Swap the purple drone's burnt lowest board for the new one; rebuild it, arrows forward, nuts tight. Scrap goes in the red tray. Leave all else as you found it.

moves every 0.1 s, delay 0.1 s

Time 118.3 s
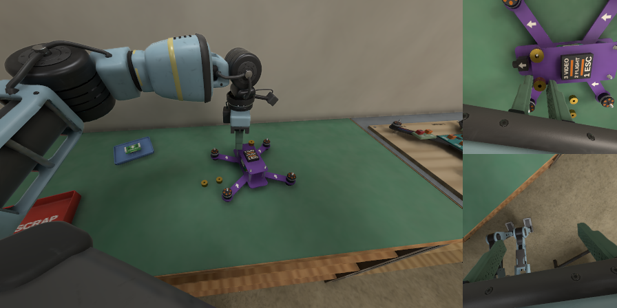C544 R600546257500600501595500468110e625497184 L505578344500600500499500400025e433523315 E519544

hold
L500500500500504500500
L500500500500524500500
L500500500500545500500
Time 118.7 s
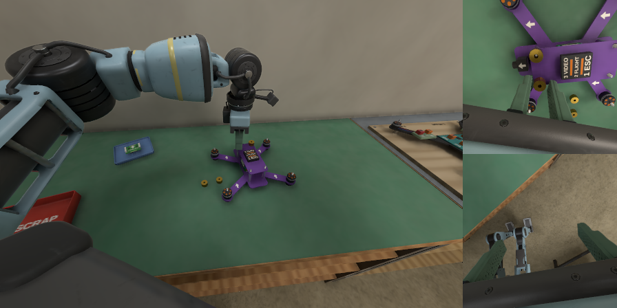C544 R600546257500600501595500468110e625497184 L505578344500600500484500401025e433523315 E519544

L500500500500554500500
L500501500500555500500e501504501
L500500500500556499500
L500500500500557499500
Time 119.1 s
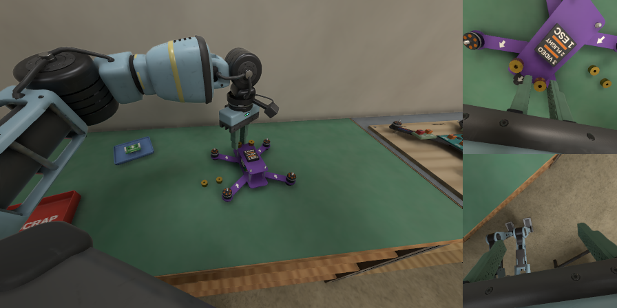C544 R600546257500600501595500468110e625497184 L505578344500600500417500444025e433525316 E519544

L500500500500557500500
L500500500501556500500e499501500
L500500500501556499500
L500500500500556499500
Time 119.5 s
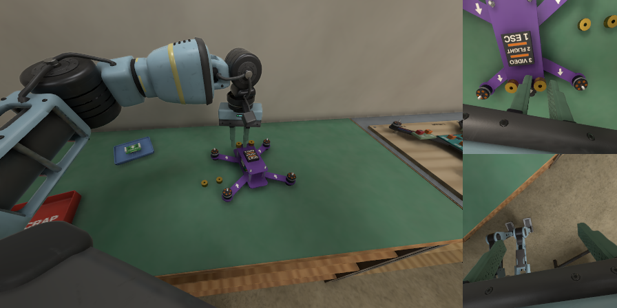C544 R600546257500600501595500468110e625497184 L505579344500600500403500525025e433528316 E519544

L500501500500556500500
L500500500500556500500
L500500500500556500500
L500500500500556499500
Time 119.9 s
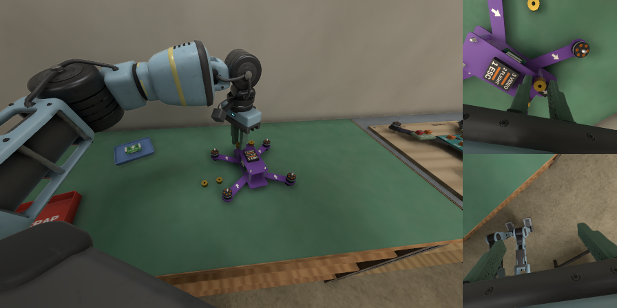C544 R600546257500600501595500468110e625497184 L505579344500600500453500589025e434530316 E519544

L500500500500557499500e500502501
L500500500501557499500
L500499500501556500500
L500500500500556500500
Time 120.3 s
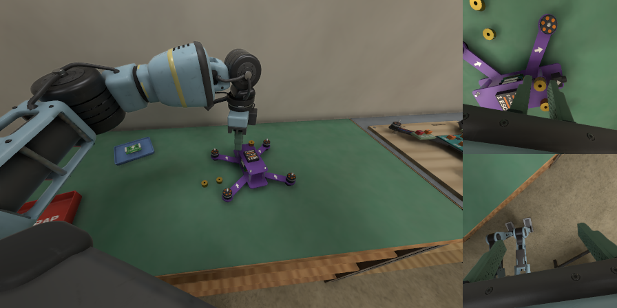C544 R600546257500600501595500468110e625497184 L505579344500600500535500594025e433531317 E519544

L500500500500556500500
L500500500500556500500e500500500
L500500500500556500500
L500500500500556499500
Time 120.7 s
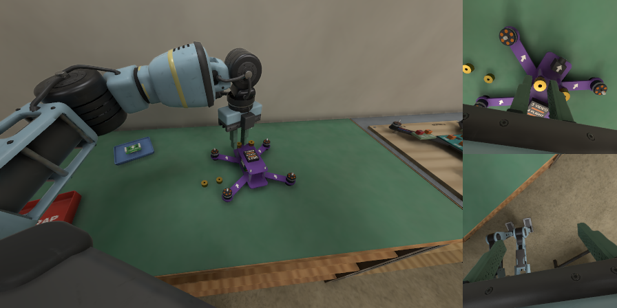C544 R600546257500600501595500468110e625497184 L505578344500600500596500527025e434532317 E519544

L500500500500556499500
L500500501500556500500
L500500500500556500500
L500500500500553500500e501498500
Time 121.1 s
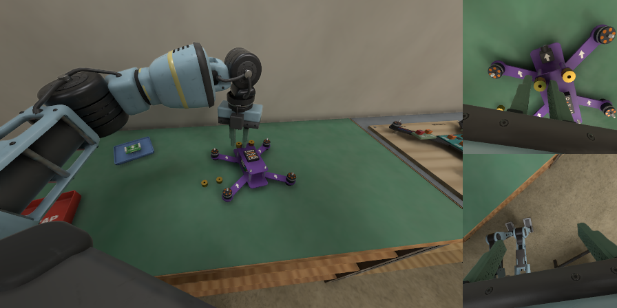C544 R600546257500600501595500468110e625497184 L505578344500600500590500455025e434534317 E519544

L500500500500533500500
L500500500500512500500
hold
L500500500
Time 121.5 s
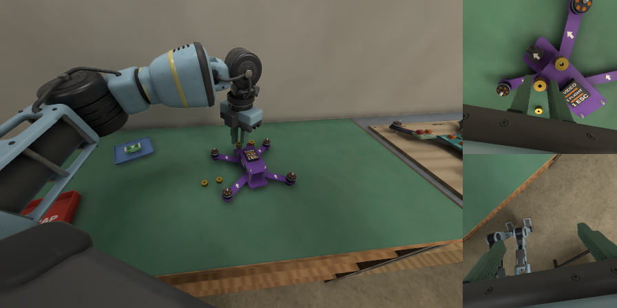C544 R600546257500600501595500468110e625497184 L505579344500600500572500431025e434533317 E519544

L500500500500500500489
hold
hold
hold
L500500500500496500495
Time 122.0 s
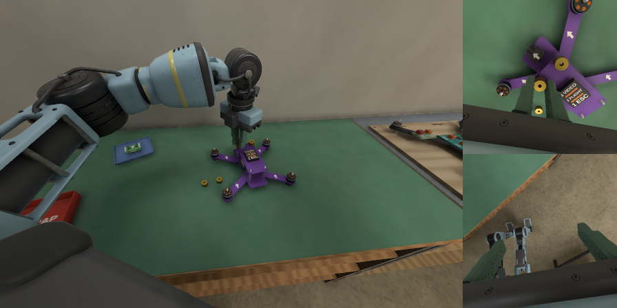C544 R600546257500600501595500468110e625497184 L505579344500600500572500431017e434533317 E519544

L500500500500477500500
L500500500500456500500
L500500500500446500500
L500500500500443500500
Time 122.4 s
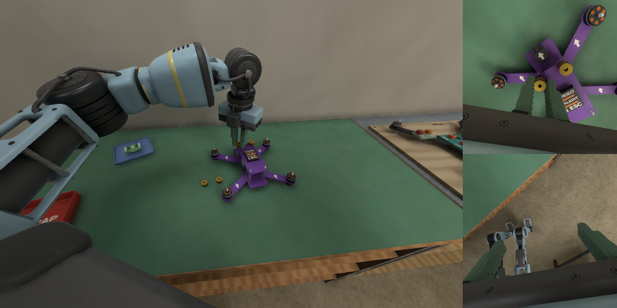C544 R600546257500600501595500468110e625497184 L505579344500600500595500468017e434533317 E519544

L500500500500443501500
L500500500500444501500
L500500500500444500500e501495500
L500500500500444500500
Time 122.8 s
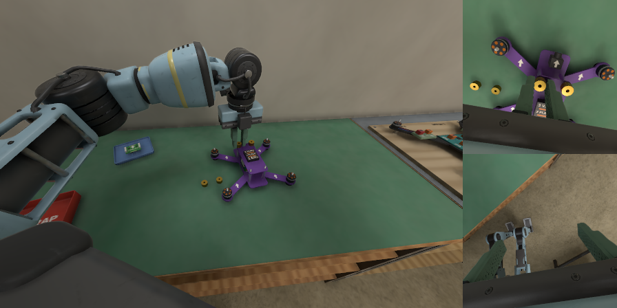C544 R600546257500600501595500468110e625496184 L505579344500600500587500550017e433532317 E519544

L500500500499444501500
L500500500499443501500
L500500500500444500500
Re499500500 L500500500500444500500e499495499
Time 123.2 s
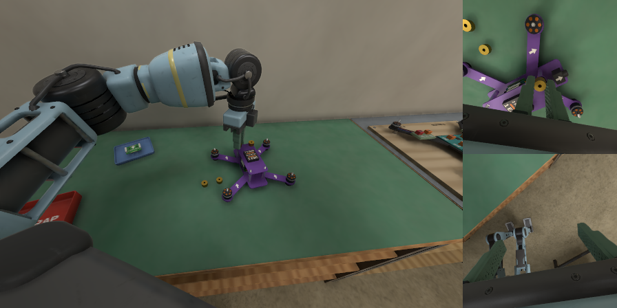C544 R600546257500600501595500468110e625497184 L505579344500600500521500598017e433531317 E519544

L500500500500443501500
L500500500500443501500
L500500500500444500500
L500500500500444500500
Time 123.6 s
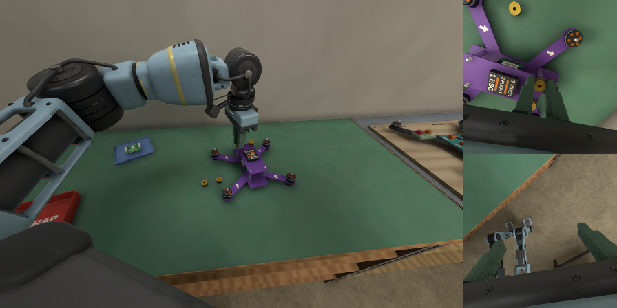C544 R600546257500600501595500468110e625496184 L505579344500600500441500581017e433529316 E519544

L500500500499444500500e500494499
L500500500499443500500
L500501500500443501500
L500501500500444501500
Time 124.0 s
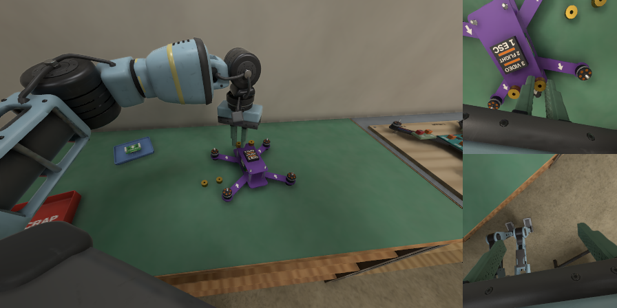C544 R600546257500600501595500468110e625496184 L505579344501600500401501510017e433527316 E519544

L500501500500444501500
L500501500500444500500
L500501500500443500500e501494499
L500501500499443500500
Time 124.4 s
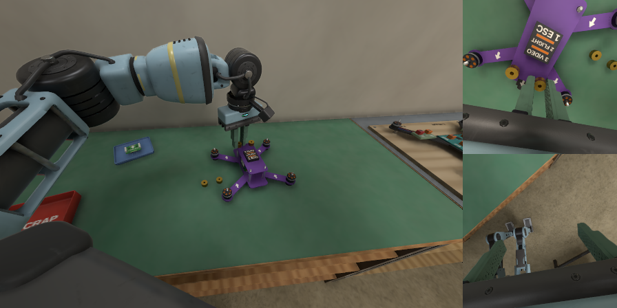C544 R600546257500600501595500468110e625496184 L505578344500600501426501433017e433525316 E519544

L500501500499444501500
L500501500499448501500
L500501500500467500500
L500501500500487500500
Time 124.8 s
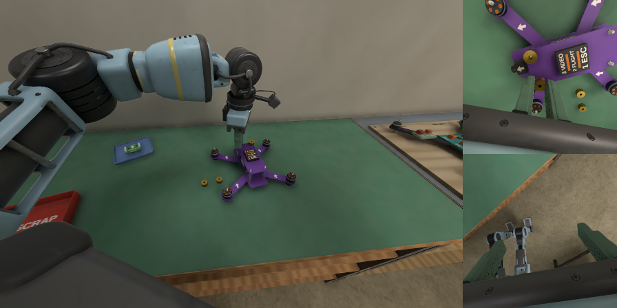C544 R600546257500600501595500468110e625496184 L505578344500600500494500400017e434523315 E519544

hold
hold
L500499500
L500497500
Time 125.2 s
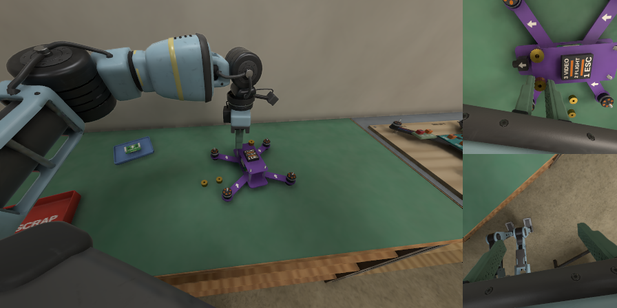C544 R600546257500600501595500468110e625496184 L505578344500600500499500400017e434523315 E519544

hold
hold
hold
L499492499500507500500
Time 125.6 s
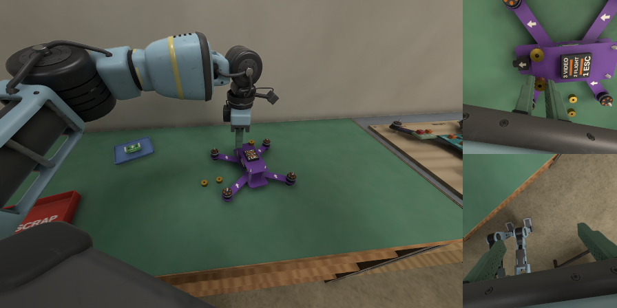C544 R600546257500600501595500468110e625496184 L505577344500600500499500400017e434523315 E519544

L497485498500516500500
L491486495500531499500e489493498
L484492492500544499500
L481496491500550500500
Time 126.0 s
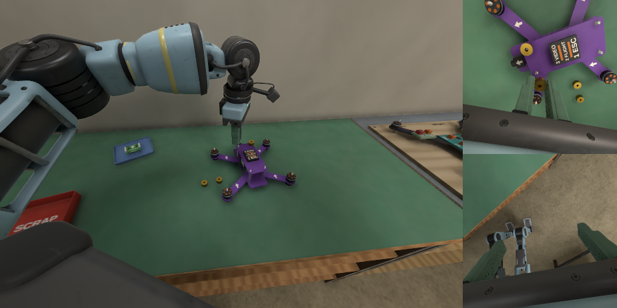C544 R600546257500600501595500468110e625496184 L501573342501600500457500410017e429521314 E519544

L481498490500552500500
L481499490500552500500
L481500490500552500500
L481500490500552500500e481503497
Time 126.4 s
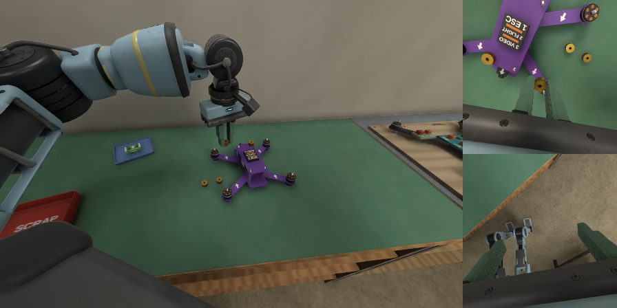C544 R600546257500600501595500468110e625496184 L493572337500600500406500466017e420524314 E519544

L481500490500552500500e479504496
L481500490500551500500e479506496
L481500490500551500500e481506496
L481501490500552499500e480506495
